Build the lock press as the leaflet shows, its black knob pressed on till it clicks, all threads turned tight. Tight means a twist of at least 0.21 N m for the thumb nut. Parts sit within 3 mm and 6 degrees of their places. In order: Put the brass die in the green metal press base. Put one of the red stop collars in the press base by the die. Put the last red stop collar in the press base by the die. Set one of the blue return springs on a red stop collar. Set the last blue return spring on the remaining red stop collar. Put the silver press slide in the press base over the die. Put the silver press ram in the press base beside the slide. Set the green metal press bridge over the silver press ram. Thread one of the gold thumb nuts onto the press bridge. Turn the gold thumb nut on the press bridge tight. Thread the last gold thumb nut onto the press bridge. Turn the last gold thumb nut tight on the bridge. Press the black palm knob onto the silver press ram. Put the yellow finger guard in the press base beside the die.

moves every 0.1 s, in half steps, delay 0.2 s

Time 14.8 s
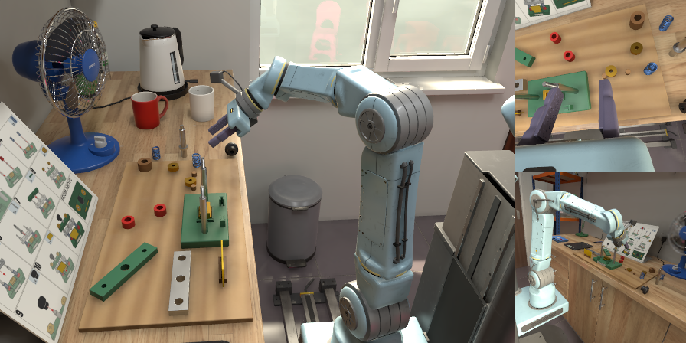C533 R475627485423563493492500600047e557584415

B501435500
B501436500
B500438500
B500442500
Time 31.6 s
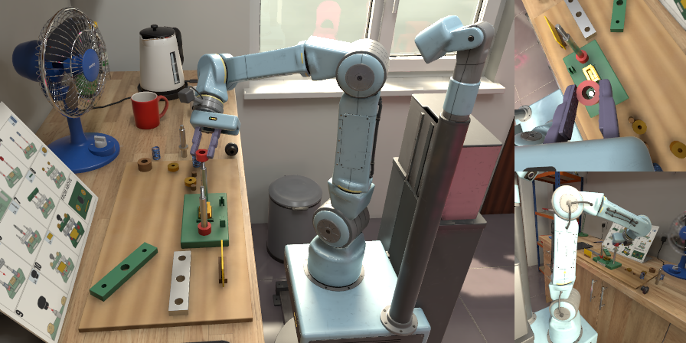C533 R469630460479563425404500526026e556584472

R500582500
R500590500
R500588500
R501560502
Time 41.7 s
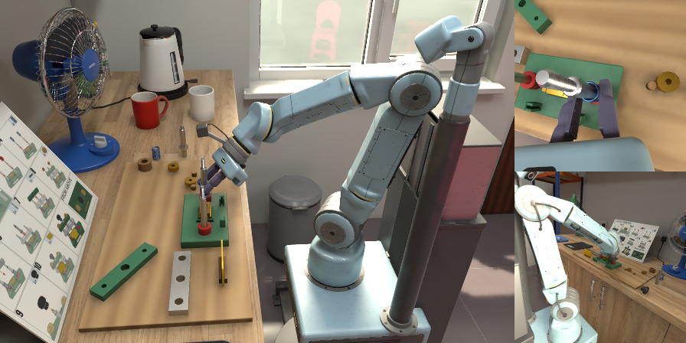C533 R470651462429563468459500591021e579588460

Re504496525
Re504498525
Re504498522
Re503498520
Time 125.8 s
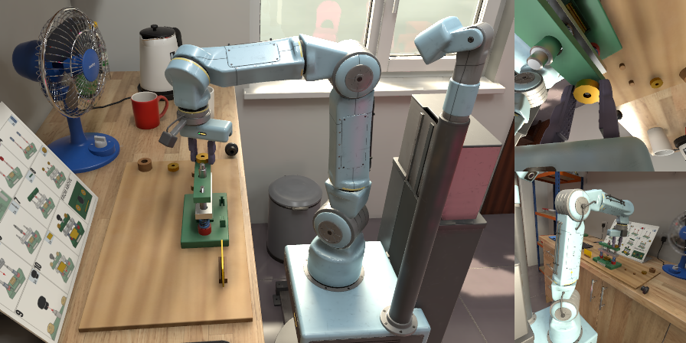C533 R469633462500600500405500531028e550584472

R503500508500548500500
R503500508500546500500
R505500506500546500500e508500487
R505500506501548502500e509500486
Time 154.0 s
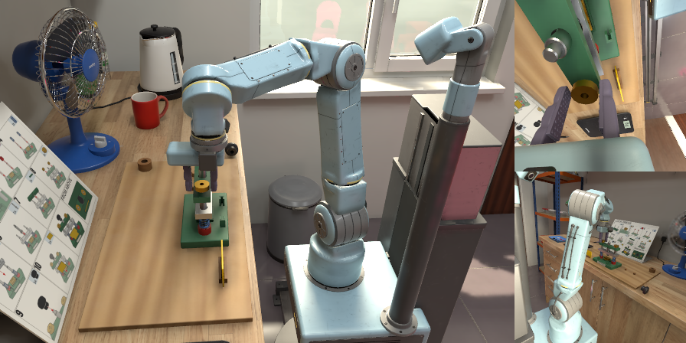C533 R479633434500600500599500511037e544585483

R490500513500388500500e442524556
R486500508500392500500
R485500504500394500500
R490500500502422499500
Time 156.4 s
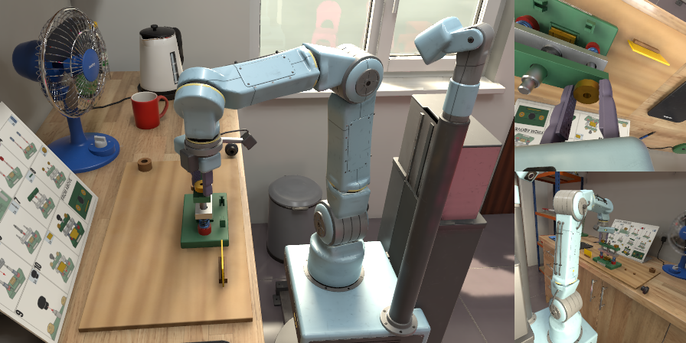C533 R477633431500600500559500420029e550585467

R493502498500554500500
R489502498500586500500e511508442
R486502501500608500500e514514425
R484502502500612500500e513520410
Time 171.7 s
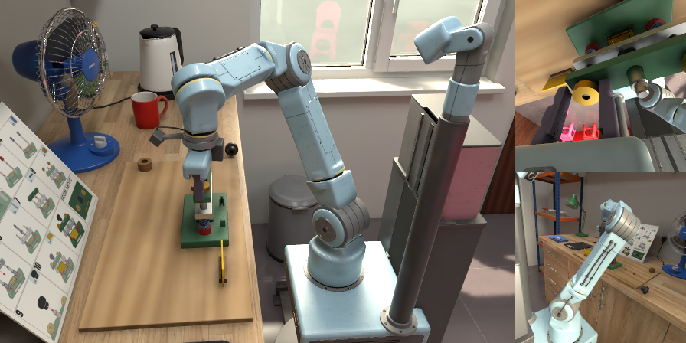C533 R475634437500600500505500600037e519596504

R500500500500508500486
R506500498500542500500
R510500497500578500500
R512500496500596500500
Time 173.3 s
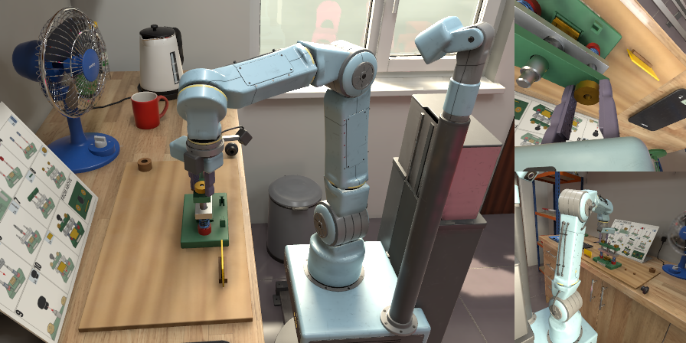C533 R477634431500600500579500439028e548584473

R495502496500546500500e512504459
R495502496500548500500
R493502498500548500500
R493502498500548500500
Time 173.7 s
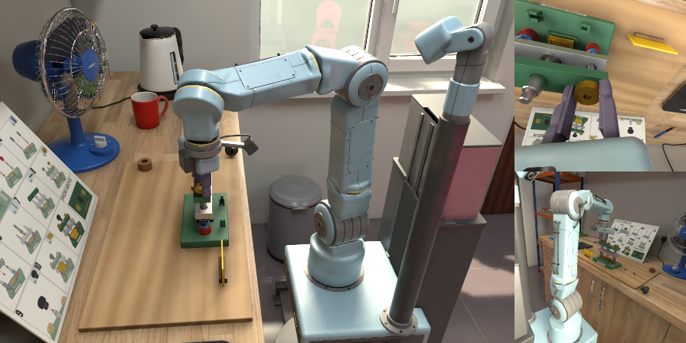C533 R476634430500600500545500410028e551585464

R493502498500546500500
R500500500500488500500
hold
hold
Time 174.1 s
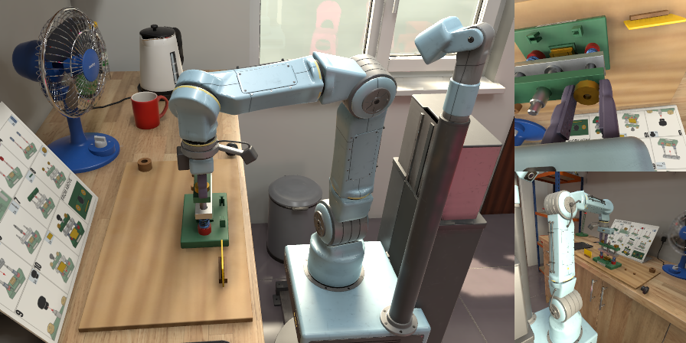C533 R475634430500600500517500401028e553586454

hold
hold
R499500498500514500500
R497500500500528500500
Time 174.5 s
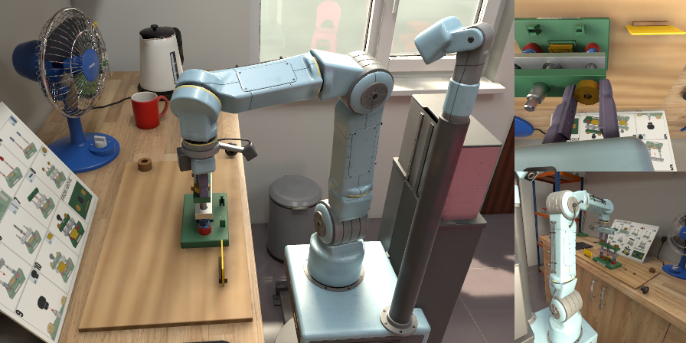C533 R476634430500600500528500404027e552586458

R496500498501536502500
R497500500501536502500
R497500500502526499500
hold
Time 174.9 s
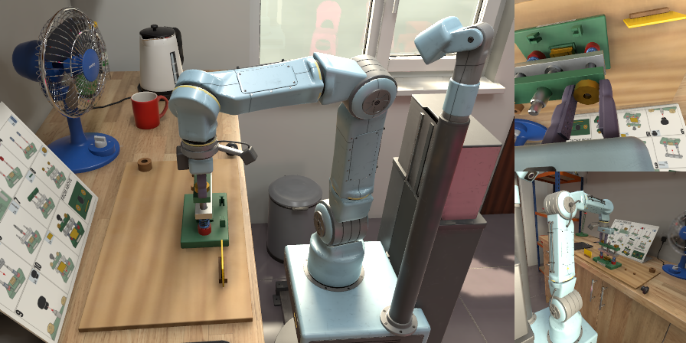C533 R475634430499600500511500401028e553586454

hold
hold
R500500500500502500510
R500500500500502500508
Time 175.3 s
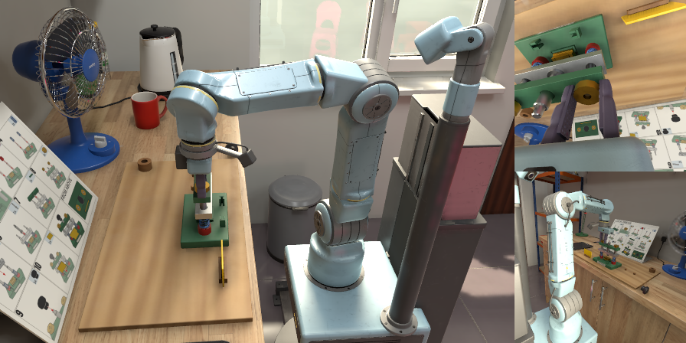C533 R475634430500600500504500400028e554587451

hold
hold
R500486500
R499458498
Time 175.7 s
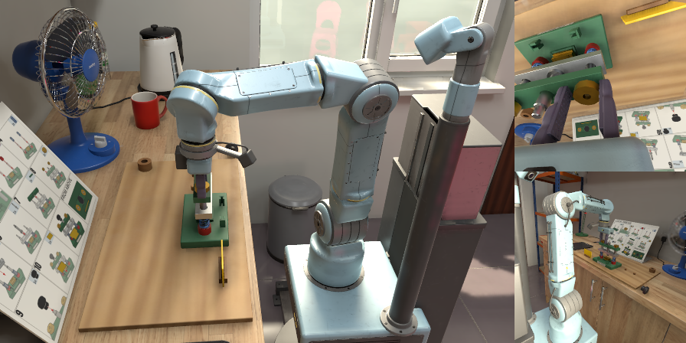C533 R475634430500600500503500400036e554587451

R500440500
R501440502
R501456502
R500480500
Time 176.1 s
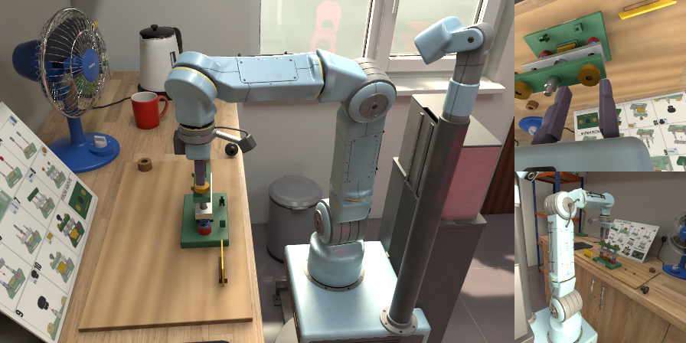C533 R475624430500600500503500400036e553587451

hold
hold
hold
B501497500
B501488500
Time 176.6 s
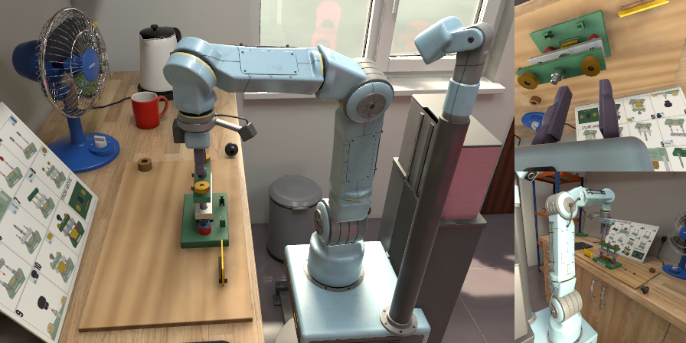C533 R475620430500600500503500400036e551587452

B500475500
B500462500
B500452500
B500445500
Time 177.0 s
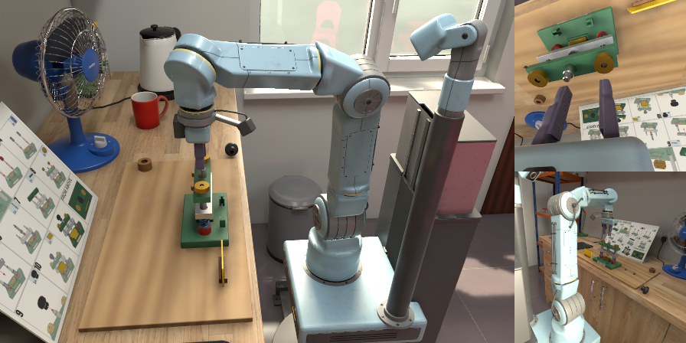C533 R474620437500600500503500400036e551587457

B500442500
B501441500
B501445500
B500450500
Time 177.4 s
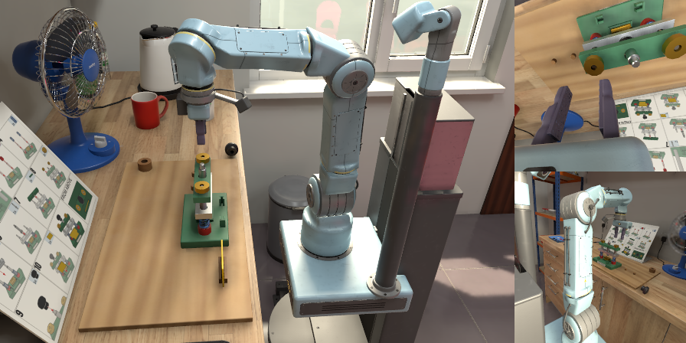C533 R472620462500600500503500400036e549587480

B500459500
B500471500
B500483500
hold
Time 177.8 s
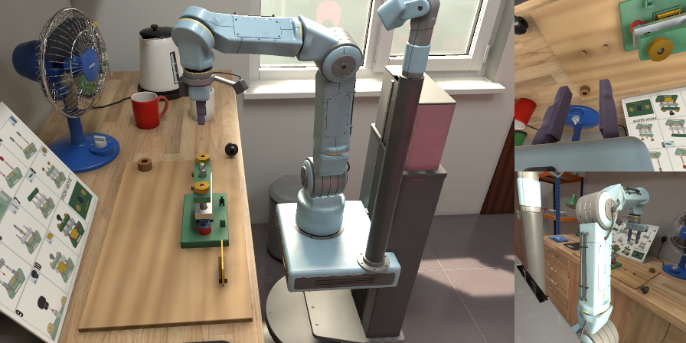C533 R470620483500600500503500400036e547587502

hold
hold
hold
hold
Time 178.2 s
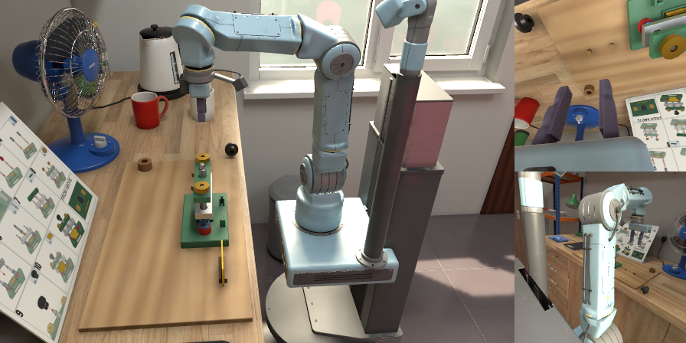C533 R470620485500600500503500400036e547587507

R504504509501492502516e503492530
R508508517500482503500e506488558
R508510521498480504500e506490555
R508512517500480503500e514496529
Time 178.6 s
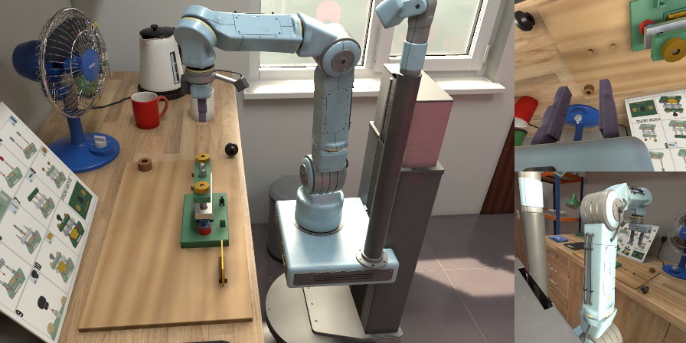C533 R471621486499600501507501400040e547586509

R510512517500480503500
R509512518500480503500
R512516526499472506500e539506466
R516526538496460508500e556510451
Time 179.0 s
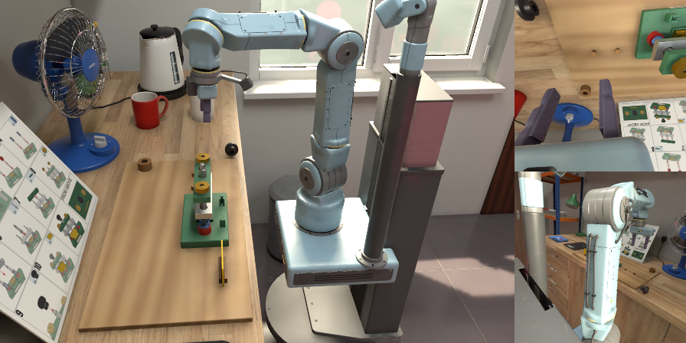C533 R473623490497600499523500403052e550585516

R522532543496452511500e558510464
R522538546494448512500e552508486
R524544552491440514500e548506501
R529546558486434515500e546504511
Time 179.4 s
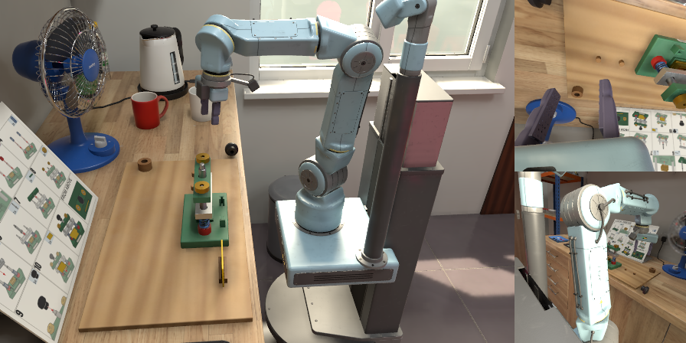C533 R476630499491599494552500415052e560587509

R529546558484434515500e533500520
R529546556480436513500e520498530
R528544554477438512500e505494536
R528542551474438509500e490492540
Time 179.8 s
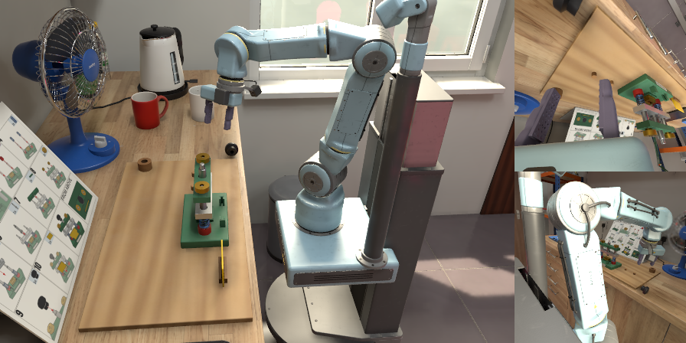C533 R483640511487597477586499449052e570587511

R530540550475440506500
R527542542475448504500
R521544532478460501500
R513534520487474500500
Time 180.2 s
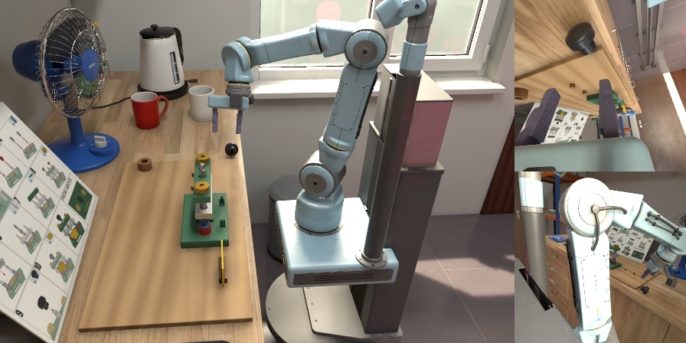C533 R489649522497589455600500492052e568586520

R506516511496488501500
R502504503500496500500
hold
hold
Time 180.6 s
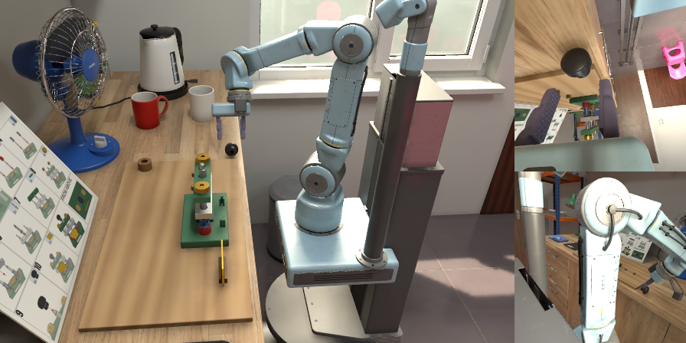C533 R491655525504585447600500509052e562585525

R500500500
hold
R498504501498500501500
R497518500492498499500
R496532498486498498500
R495538496
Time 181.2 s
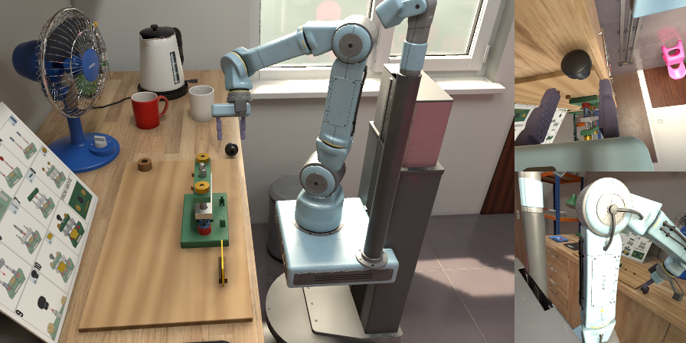C533 R491656526505584446600500509052e561585525

R496534498
R494526499
R494516499
R497508500
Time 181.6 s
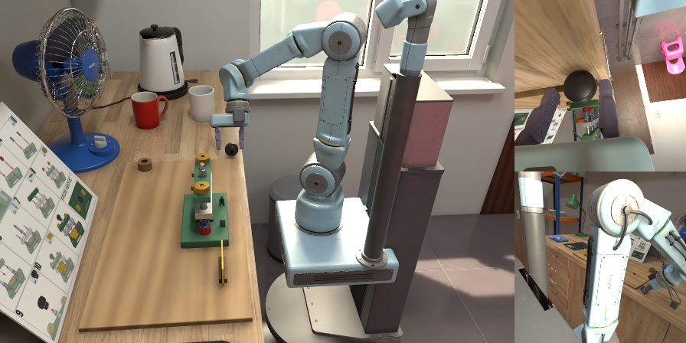C533 R491663525506581442600500510052e555584528

hold
hold
R500498500500500500460
R500500500500500500460
R500500500500500500460
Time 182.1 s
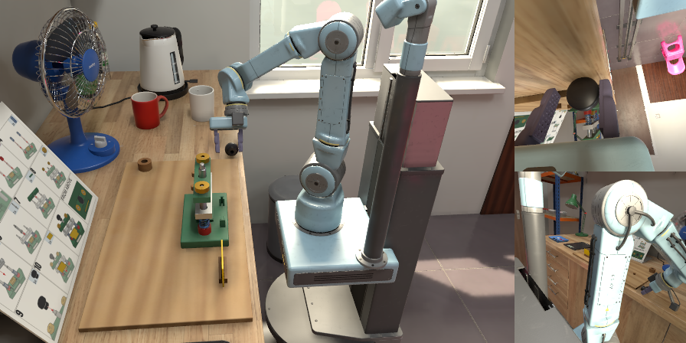C533 R490665525506581442600500510052e554584529

R500500500500500500461
hold
hold
hold
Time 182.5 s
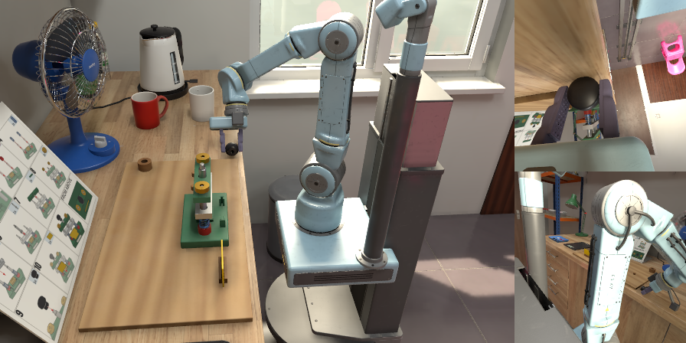C533 R490665525506581442600500510036e554584529

hold
R498476491508492501500
R497454482517486502500
R496448475525482504500
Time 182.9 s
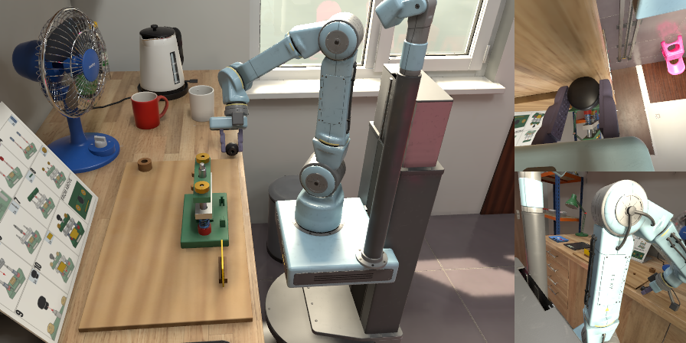C533 R490665525506582443599500511036e554584529

R494452472529480506500
R492454469529478508500
R492456466529478508500
R491456464530478510500
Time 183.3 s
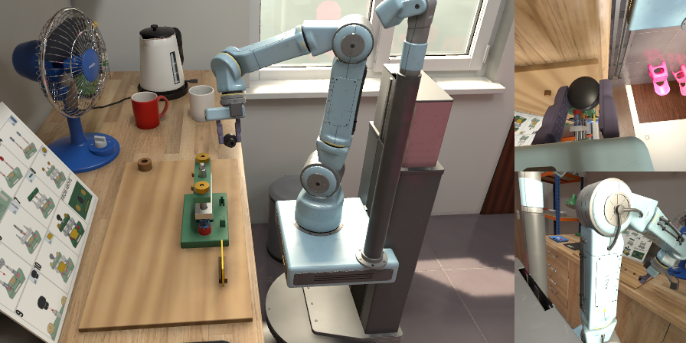C533 R489654519510592461597500525036e560585526

R491458464528478511500
R488462461527478512500
R489464458527480512500
R488466457528480514500
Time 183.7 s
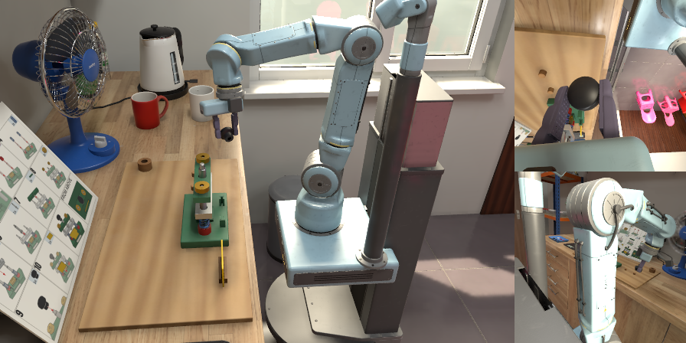C533 R486644512507598484591500541036e564585524

R485468454526478515500
R484470452525478516500
R484472452524478519500
R486472451524478519500
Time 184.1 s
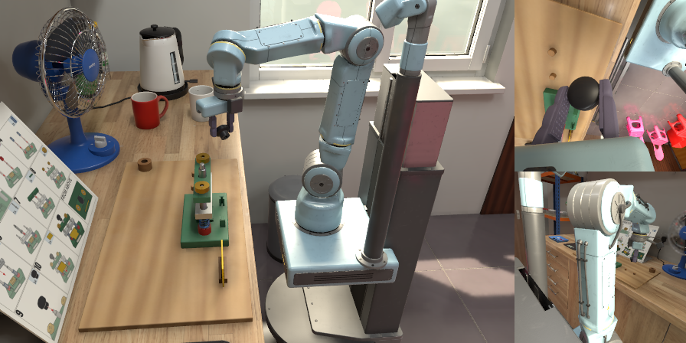C533 R484637503498600503584500554036e563585524

R484472449524478519500
R483474448523478520500
R483474448521478522500
R484472449520478523500
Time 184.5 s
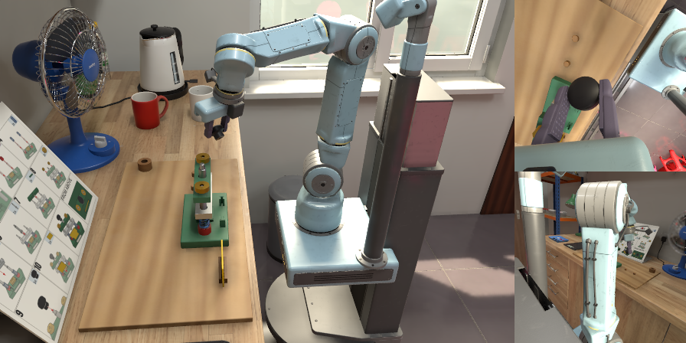C533 R480630490480596522573500569036e560585524

R483474448520478523500
R483472448519478526500
R482472446518478527500
R485472446516478525500
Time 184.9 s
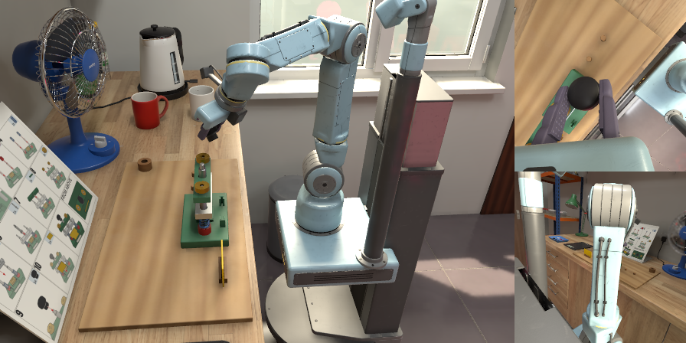C533 R476624479459586531560500580036e553584523

R482472446515478526500
R484474445514478529500
R484476442514478529500
R481482442513480528500
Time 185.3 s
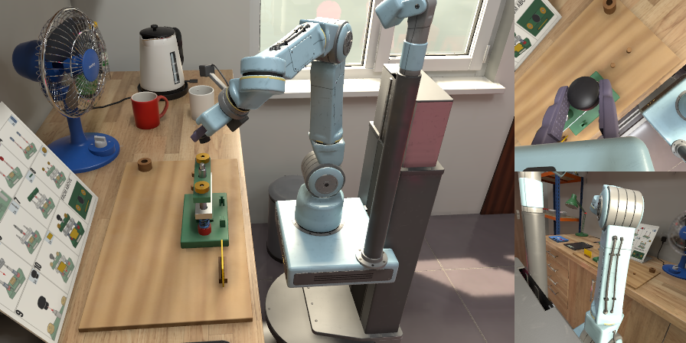C533 R472618467438572532546500589036e545585522

R482490443510480527500
R486514455508482524500
R492532473506486518500
R495526486503492510500
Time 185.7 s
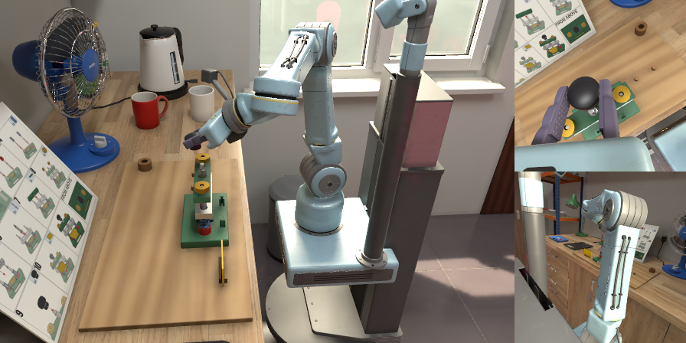C533 R469615454420554526531500595036e536586519

R499512496
hold
R500500500
hold
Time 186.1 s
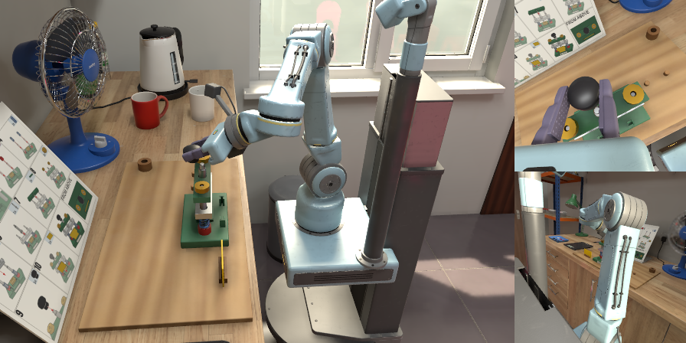C533 R468620451415548523526500596036e534587517

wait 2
R514500502
R525500504
R522502503
R511508502
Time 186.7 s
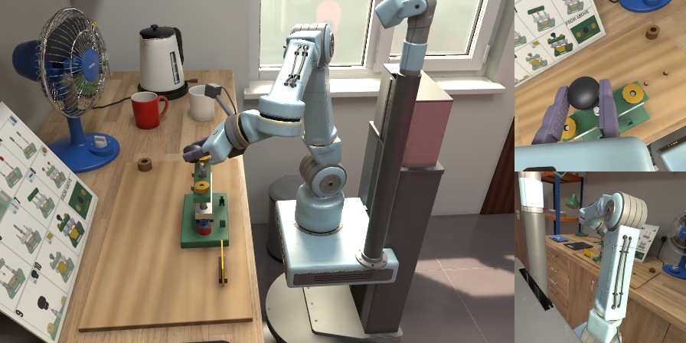C533 R469620452415548523527500596036e535586518

R506506501
hold
hold
hold
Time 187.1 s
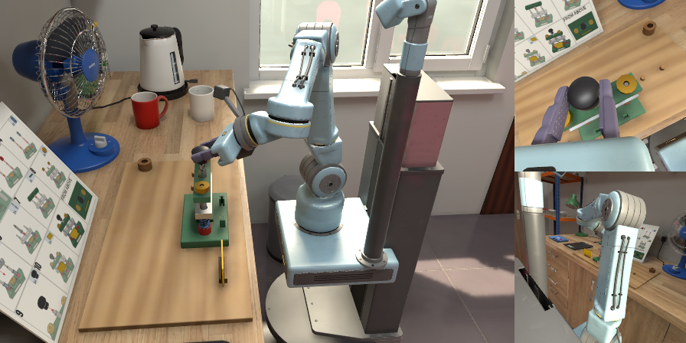C533 R472621452415548523527500596036e537586518

hold
hold
hold
R499500498
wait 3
R502502499
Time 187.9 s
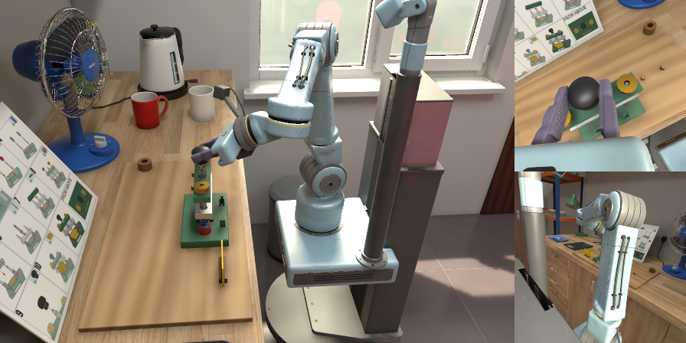C533 R472621452415548523527500596036e537586518

R503504500
R501508502e492500503
R501510502
R498510501
R500510500
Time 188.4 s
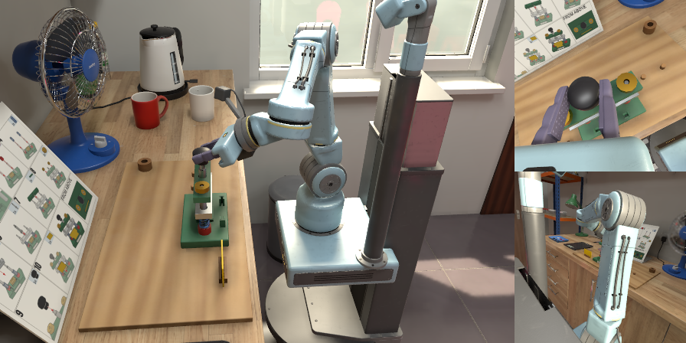C533 R473622452415548523526500596036e536586518

R500512500
R499500498
hold
hold
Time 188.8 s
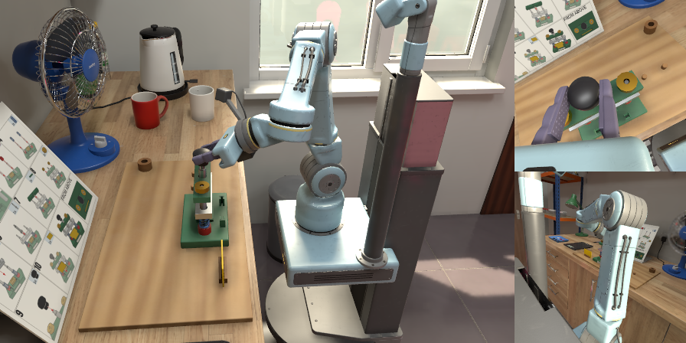C533 R473622452415547523527502596036e536586518

hold
hold
hold
R494492499
R488486497
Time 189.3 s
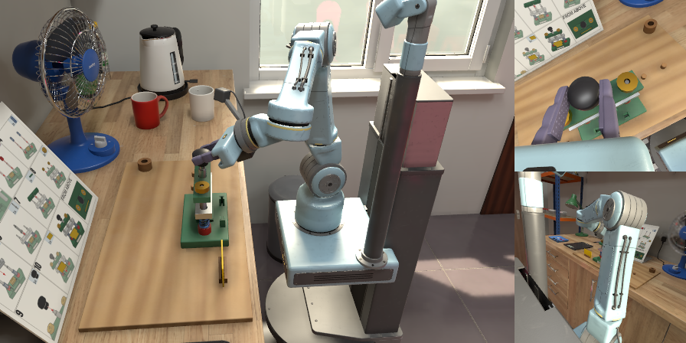C533 R472622452415548523527500596036e536586518

R479488496
R475494496
R482498496
R493498498
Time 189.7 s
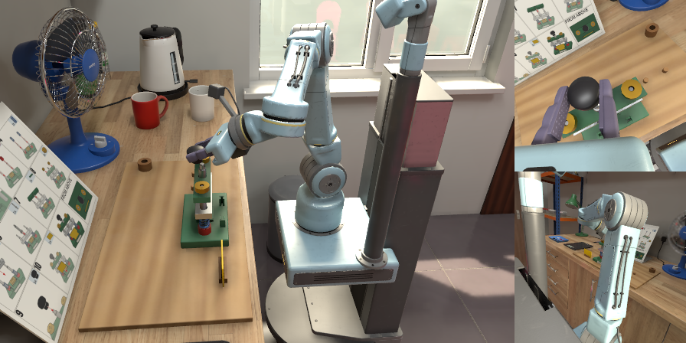C533 R469620451416548523527500596036e534586518

hold
R500500500
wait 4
R515500504
R530502507
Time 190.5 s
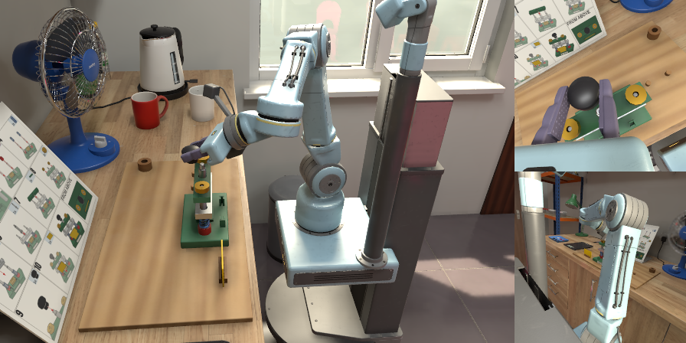C533 R467620451415548523527500596036e532587517

R528502507
R514506505
hold
hold
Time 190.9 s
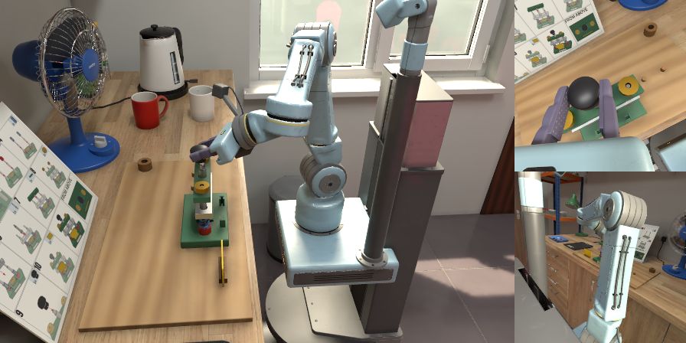C533 R472620452415548523526500596036e536586518

hold
hold
R500504500
R502508499
R500508497
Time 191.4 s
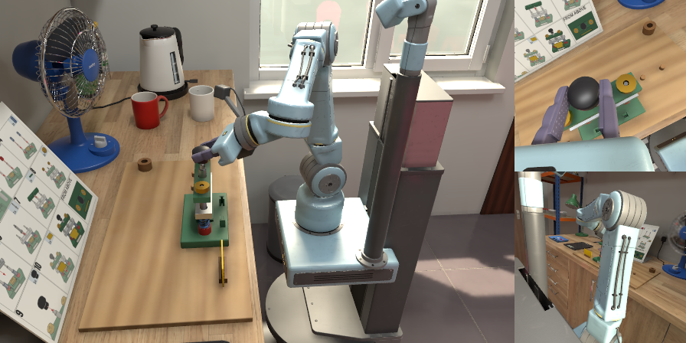C533 R472621452415548523527500596036e537586518

R500508500
R498510501
R500510500
R500510500
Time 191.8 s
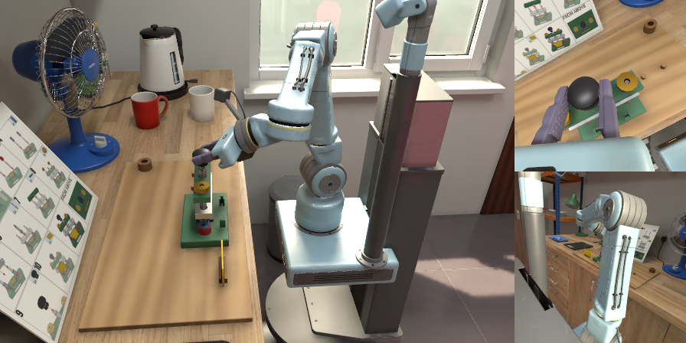C533 R473622452415548523527500596036e536586518

hold
hold
hold
R500504500
R500510500
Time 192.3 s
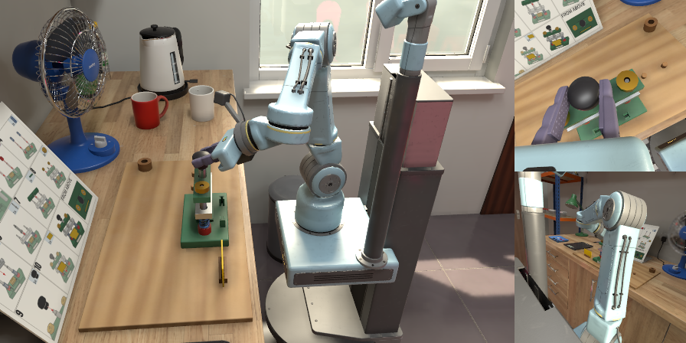C533 R472624452415548523527500596036e536586518

R500512500
R501512502
R501518502
R500522500
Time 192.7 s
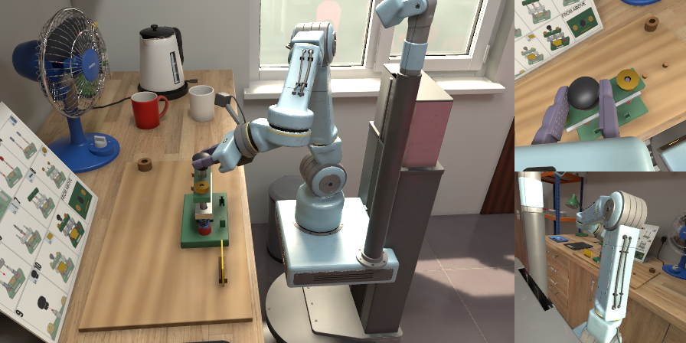C533 R472625452415547523527501596036e536586518

R500500500502500499500
R500500500502500496500
hold
hold
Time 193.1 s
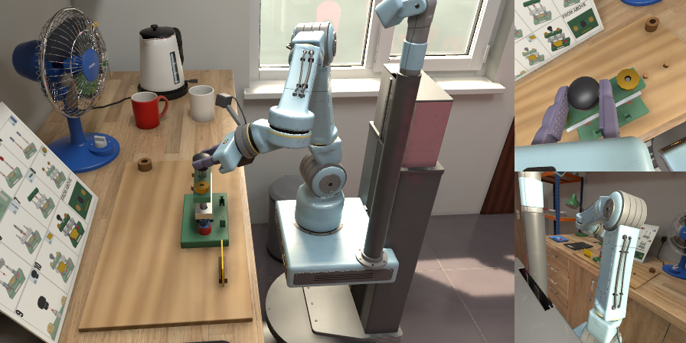C533 R472625452414547523526501596036e536586518

hold
hold
R501500502502500499511
R501500502502500496500
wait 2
